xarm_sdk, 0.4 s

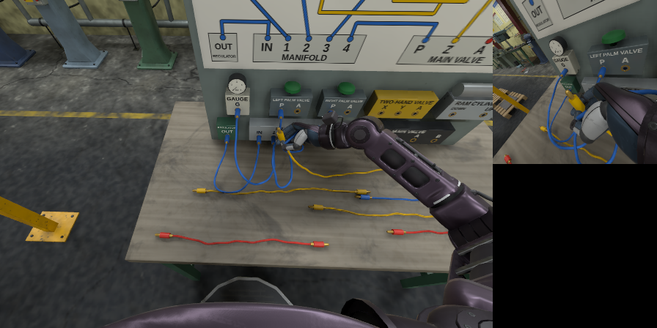R 479 -71 1003, -29 81 -52, 95 18 -24, 0, tips 12 39 83, 16 43 93, 6 39 52, -8 36 47, -18 35 42. Base. Head 2 56. Camera 123 -2 1445, 56 2 -83, 3 -100 0
arm.set_servo_cartesian([478.6, -71.0, 1003.4, -154.8, -55.2, 79.8])
arm.set_gripper_position(0)
arm.move_thumb(12.4, 39.0, 83.1)
arm.move_index(16.3, 43.1, 92.7)
arm.move_middle(5.8, 38.9, 52.1)
arm.move_ring(-8.3, 36.4, 46.8)
arm.move_little(-18.4, 35.1, 42.5)
base.move(0.0, 0.0, 0.0)
head.move(1.6, 56.0)

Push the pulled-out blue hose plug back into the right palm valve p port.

arm.set_servo_cartesian([483.7, -112.9, 975.9, -163.9, -50.7, 85.9])
arm.move_thumb(18.5, 53.2, 77.8)
arm.move_index(22.3, 20.0, 69.6)
arm.move_middle(5.6, 37.5, 53.0)
arm.move_ring(-8.3, 36.5, 46.6)
arm.move_little(-17.9, 34.3, 43.2)
base.move(-0.2, 0.1, 0.0)
